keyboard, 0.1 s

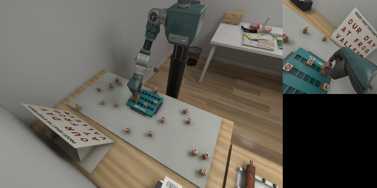R -52 629 568, 0 100 -1, -52 0 -85, 6, tips 15 33 124, 16 63 125, 7 45 63, -10 42 56, -22 42 51. Base. Camera 1572, -3 74 67, 100 4 0

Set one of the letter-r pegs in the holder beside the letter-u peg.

> f9 s1 x6
